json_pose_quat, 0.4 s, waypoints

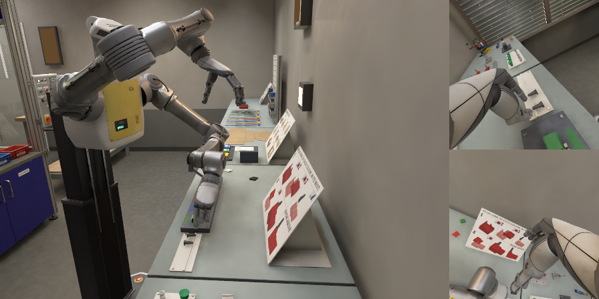R 541 -25 1334, 0 0 -100, 100 0 0, 104, tips 9 -10 133, 25 112 135, 7 113 135, -11 113 131. L 470 -129 911, -19 -9 -98, -25 97 -4, 10, tips 16 -32 134, 17 -69 136, 7 -47 80, -11 -44 71. Base. Camera 878 -979 1475, -31 90 -30, 95 32 -3
{"right": {"position": [0.541, -0.025, 1.334], "rotation": [0.001, -0.707, -0.707, 0.001], "gripper": 0.104, "thumb": [0.009, -0.010, 0.133], "index": [0.025, 0.112, 0.135], "middle": [0.007, 0.113, 0.135], "ring": [-0.011, 0.113, 0.131]}, "left": {"position": [0.470, -0.129, 0.911], "rotation": [0.101, 0.122, -0.987, 0.034], "gripper": 0.010, "thumb": [0.016, -0.032, 0.134], "index": [0.017, -0.069, 0.136], "middle": [0.007, -0.047, 0.080], "ring": [-0.011, -0.044, 0.071]}, "base": [0.000, 0.000, 0.000]}

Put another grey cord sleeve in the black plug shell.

{"right": {"rotation": [0.000, -0.707, -0.707, 0.001]}, "left": {"position": [0.452, -0.139, 0.872], "index": [0.016, -0.069, 0.136]}}
